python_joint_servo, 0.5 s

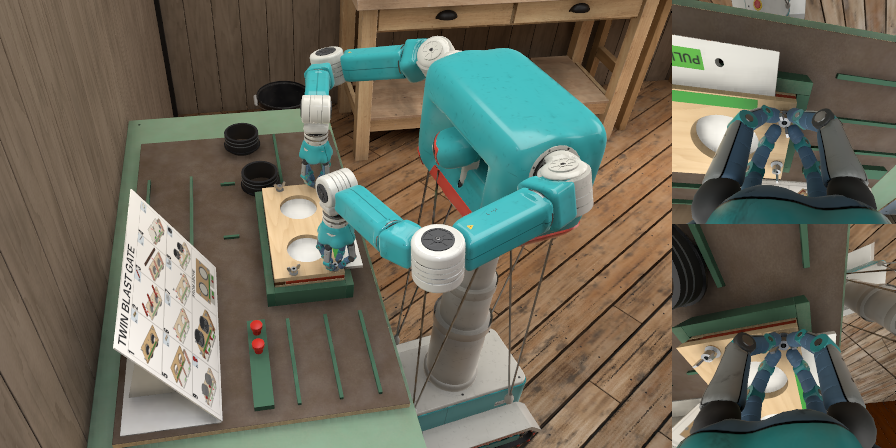R joints 55 54 -51 119 -103 99 136, 387 -222 106, 0 0 -100, -41 91 0, 13, tips 0 -14 123, 13 0 124, 0 13 123, -14 0 124. L joints 81 34 -76 96 -95 86 -150, 438 77 105, -1 0 -100, -68 73 1, 14, tips 0 14 123, 13 0 123, 0 -14 123, -14 0 123. Torso joints 480. Base. Camera 797 1040 1135, -26 -70 -67, -94 33 2
right.servo_j([0.953, 0.941, -0.897, 2.083, -1.805, 1.732, 2.378])
right.gripper.move(0.013)
right.move_thumb(0.000, -0.014, 0.123)
right.move_index(0.013, 0.000, 0.124)
right.move_middle(0.000, 0.013, 0.123)
right.move_ring(-0.014, 0.000, 0.124)
left.servo_j([1.406, 0.589, -1.324, 1.669, -1.654, 1.493, -2.611])
left.gripper.move(0.014)
left.move_thumb(0.000, 0.014, 0.123)
left.move_index(0.013, 0.000, 0.123)
left.move_middle(0.000, -0.014, 0.123)
left.move_ring(-0.014, 0.000, 0.123)
torso.move(0.480)
base.move(0.000, 0.000, 0.000)

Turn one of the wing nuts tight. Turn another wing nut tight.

right.servo_j([1.015, 0.976, -0.918, 2.092, -1.739, 1.717, 1.615])
right.move_index(0.013, 0.000, 0.123)
right.move_middle(0.000, 0.014, 0.124)
right.move_ring(-0.013, 0.000, 0.123)
left.servo_j([1.421, 0.596, -1.288, 1.675, -1.635, 1.529, -1.831])
left.move_ring(-0.013, 0.000, 0.124)
